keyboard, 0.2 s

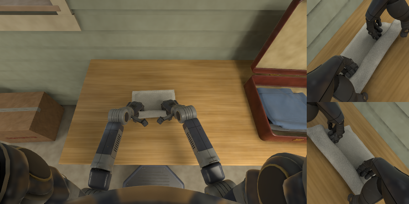R 76 739 347, -1 100 0, -37 0 93, 55, tips 15 14 125, 21 84 126, 4 84 125, -12 83 121, -27 84 109. L -84 740 337, 0 100 0, -37 0 -93, 56, tips 15 -13 124, 21 -84 126, 4 -84 125, -12 -82 122, -26 -83 111. Base. Head 1 60. Camera 1560, 0 87 50, 100 0 0

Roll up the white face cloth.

R> s2 x5 thumb -1 -8 1 middle 0 -2 0 ring 0 -3 0 little 0 -2 0 L> s1 x14 thumb 1 -12 -2 index 0 8 -1 middle 0 3 -1 ring 0 5 0 little 0 8 -1
